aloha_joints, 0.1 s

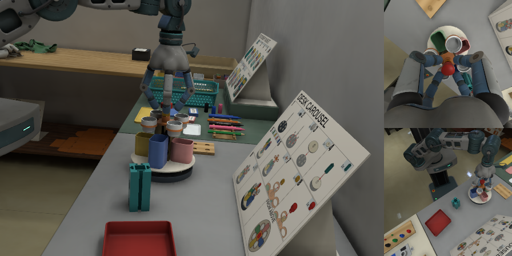R joints 57 -103 52 44 1 84 116, 511 230 193, 0 0 -100, 31 -95 0, 41, tips 0 -30 157, 30 0 157, 0 30 157, -30 0 157. Torso joints 581. Camera 808 -699 470, -22 92 -33, 96 26 8
[0.995, -1.798, 0.902, 0.769, 0.025, 1.473, 2.032, 0.25, 0.000, -0.030, 0.157, 0.030, 0.000, 0.157, 0.000, 0.030, 0.157, -0.030, 0.000, 0.157, 0.581]

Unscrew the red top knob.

[1.005, -1.804, 0.913, 0.747, 0.016, 1.484, 2.562, 0.24, 0.000, -0.028, 0.157, 0.027, 0.000, 0.157, 0.000, 0.027, 0.157, -0.028, 0.000, 0.157, 0.581]
